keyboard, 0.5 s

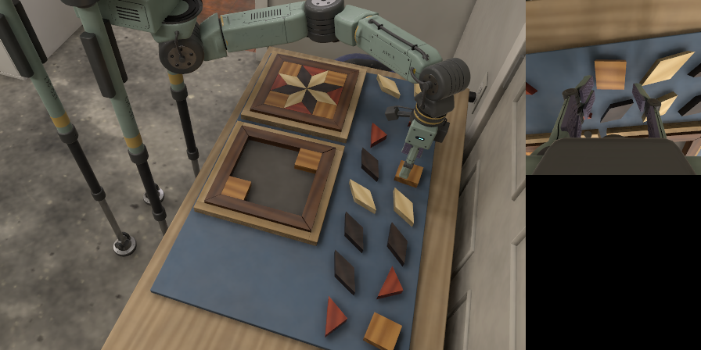R 339 807 661, -2 100 0, -42 -1 -91, 64. Base. Camera 878, 0 79 61, 100 0 0

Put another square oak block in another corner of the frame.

> d8 f7 w1
